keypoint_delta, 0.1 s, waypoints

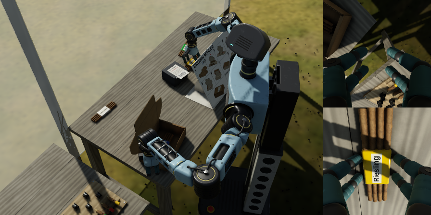R 112 1480 1709, 0 100 0, -83 0 56, 50, tips 19 -32 131, 19 34 131, -19 34 131, -19 -34 131. L -113 1305 804, 0 100 0, 14 0 -99, 30, tips 19 23 131, 19 -23 131, -19 -23 131, -19 23 131. Base. Camera 1495, -4 75 67, 100 6 0

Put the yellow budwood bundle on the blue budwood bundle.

R500500500491500506509500494t500503500i500492500m500492500r500508500 L500500500499500504501500496t500501500i500500501m500499500r500500499 B500500500
